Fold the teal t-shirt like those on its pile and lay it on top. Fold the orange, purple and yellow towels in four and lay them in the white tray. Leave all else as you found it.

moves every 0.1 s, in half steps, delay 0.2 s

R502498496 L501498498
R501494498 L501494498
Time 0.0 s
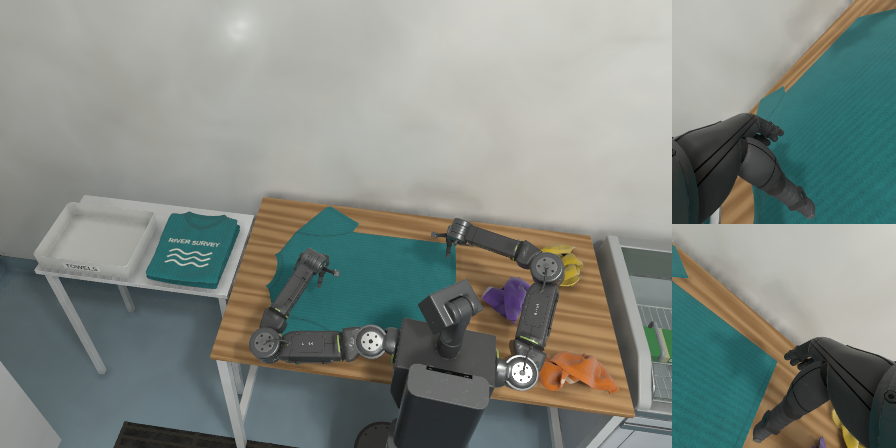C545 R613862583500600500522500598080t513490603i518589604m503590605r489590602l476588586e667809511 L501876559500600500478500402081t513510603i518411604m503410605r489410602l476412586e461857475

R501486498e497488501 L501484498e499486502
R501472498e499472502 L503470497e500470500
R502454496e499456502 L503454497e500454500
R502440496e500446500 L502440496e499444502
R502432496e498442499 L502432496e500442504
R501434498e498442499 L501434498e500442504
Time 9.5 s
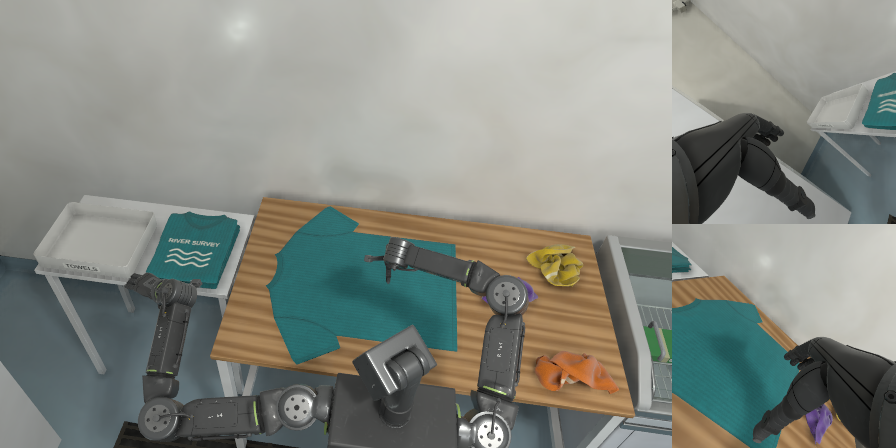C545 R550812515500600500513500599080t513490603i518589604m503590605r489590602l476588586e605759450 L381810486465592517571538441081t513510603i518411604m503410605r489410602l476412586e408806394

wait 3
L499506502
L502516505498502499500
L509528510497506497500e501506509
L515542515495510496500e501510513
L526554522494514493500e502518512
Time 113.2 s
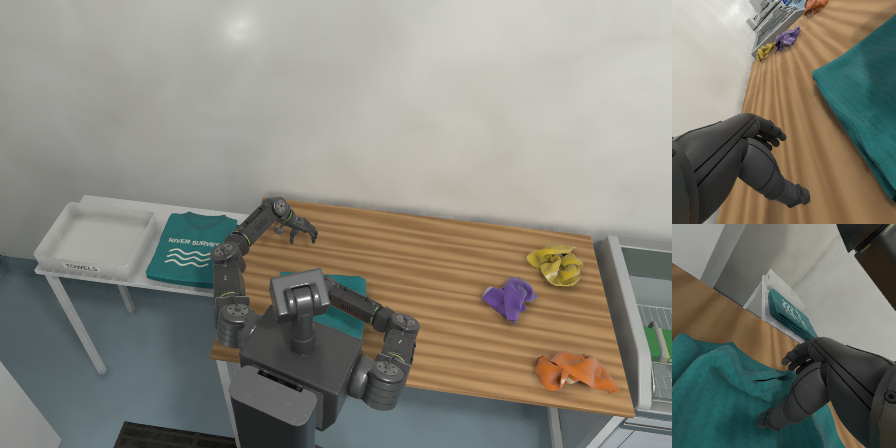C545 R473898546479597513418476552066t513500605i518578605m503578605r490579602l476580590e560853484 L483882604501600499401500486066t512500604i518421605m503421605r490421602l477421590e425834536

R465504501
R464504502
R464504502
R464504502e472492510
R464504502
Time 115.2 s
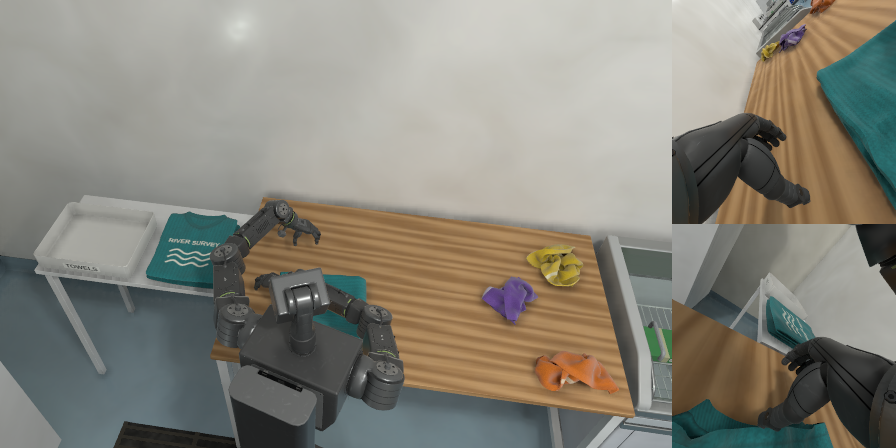C545 R452892550480597513418476552066t513500605i518578605m503578605r490579602l476580590e539850489 L486884602502600500401502484066t512500604i518421605m503421605r490421602l477421590e424836536

hold
hold
hold
hold
R515502500498514499500t500502500i500497500m500497500r500497500l500498501
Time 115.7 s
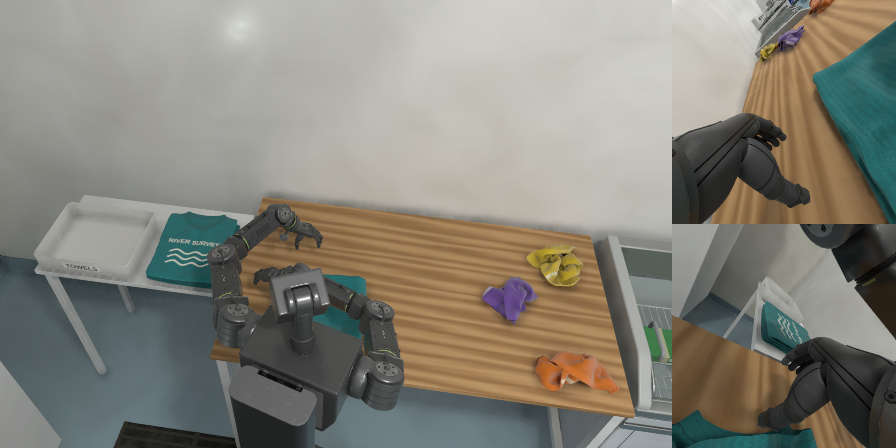C545 R451885550480597513418476552066t513500605i518578605m503578605r490579602l476580590e540847491 L487885599502600500401502484066t512500604i518421605m503421605r490421602l477421590e422836535

R533502503496530498500t500505500i500495500m500495500r500495500l500496502
R548502505493542497500i500496500e539502495
R552500504493546497500t500508500i500496500m500498500e540494497
R554500505493548497500t500501500i500499500e537488500
R552500506494548500500e533492499
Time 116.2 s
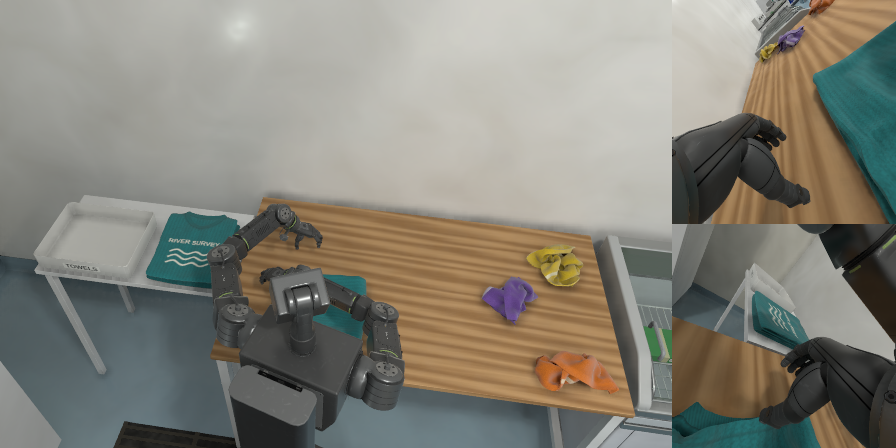C545 R457885551482598513427478565057t513504605i518574605m503574605r490574602l476576591e544848490 L487885599502600500401502484066t512500604i518421605m503421605r490421602l477421590e422836535

R553500507494550500500i500501500
R553500507492548499500
R553500507493548497500
R552502506493548497500e518494499
R553502507493548497500e517482505
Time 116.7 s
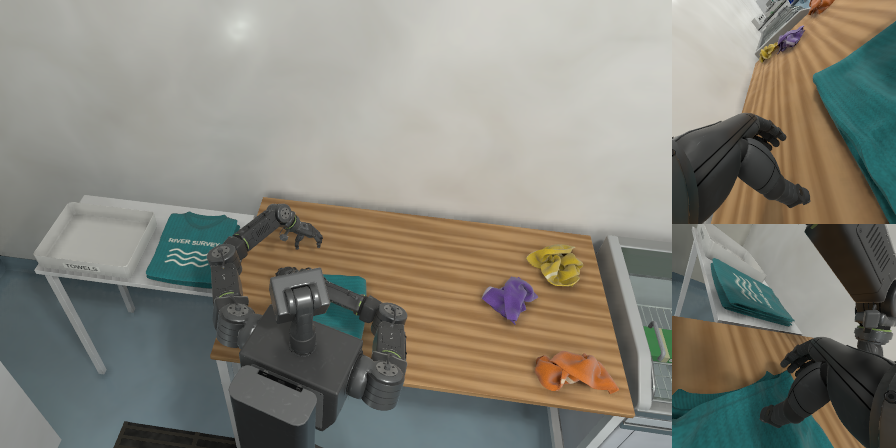C545 R469885552488598513453483587056t513505605i518574605m503574605r490574602l476576591e550848489 L487885599502600500401502484066t512500604i518421605m503421605r490421602l477421590e422836535

R553500507493548497500e515478506
R553500507493548497500e514474508
R553500507493548497500e511472509
R553502507493548497500e510464513
R553502507491548496500e507460514
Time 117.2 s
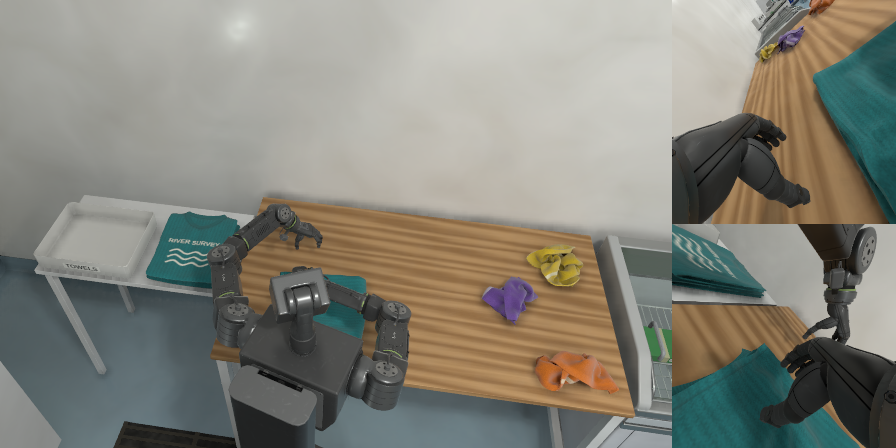C545 R480885554493599511485488598056t513505605i518574605m503574605r490574602l476576591e553845490 L487885599502600500401502484066t512500604i518421605m503421605r490421602l477421590e422836535

R553500507493548497500e507456514
R553500507493548497500e503456514
R553500507493548497500e504454512
R553500507491548496500e498444514
R553500507491548496500e496430516
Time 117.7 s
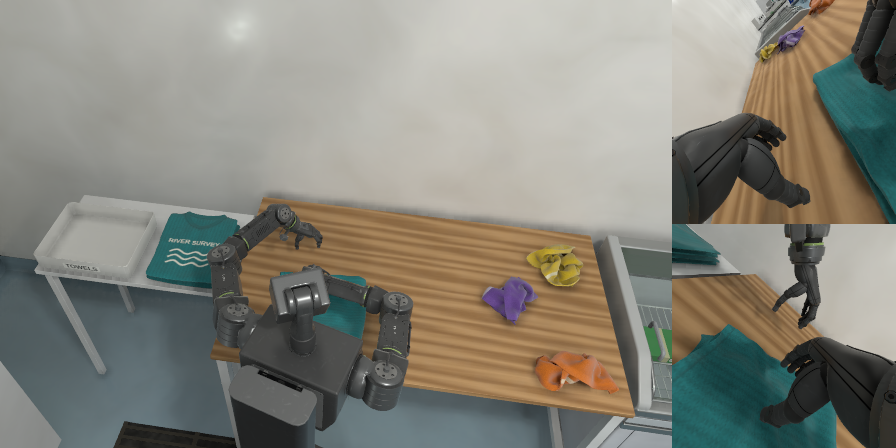C545 R492885555498600507519494598056t513505605i518574605m503574605r490574602l476576591e554838492 L487885599502600500401502484066t512500604i518421605m503421605r490421602l477421590e422836535

R551500508493546497500e491424516
R536498506494534498500e491442511
Re496468505
hold
hold
